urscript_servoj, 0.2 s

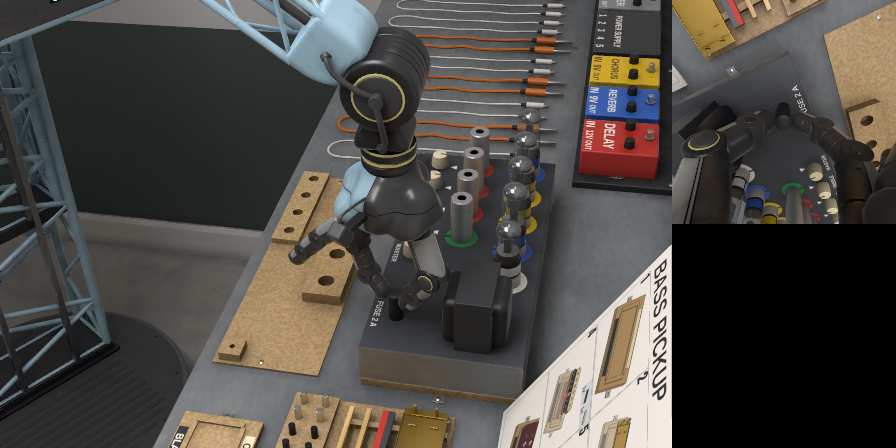R joints 10 61 34 78 -38 52 -153, 846 141 93, 0 0 -100, -99 -12 0, 16, tips 0 -21 176, 30 124 158, 0 18 178, -30 123 158. Torso joints 667. Camera 1507 -495 867, -62 52 -59, 68 73 -7
servoj([0.1692, 1.0659, 0.5928, 1.3651, -0.6647, 0.9121, -2.6640])
rq_move(228)
set_thumb([0.000, -0.021, 0.176])
set_index([0.030, 0.124, 0.158])
set_middle([0.000, 0.018, 0.178])
set_ring([-0.030, 0.123, 0.158])
set_torso([0.667])

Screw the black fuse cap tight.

servoj([0.1676, 1.0648, 0.5907, 1.3660, -0.6645, 0.9128, -2.6597])
rq_move(255)
set_thumb([0.000, -0.010, 0.171])
set_index([0.030, 0.117, 0.164])
set_middle([0.000, 0.003, 0.171])
set_ring([-0.030, 0.115, 0.164])
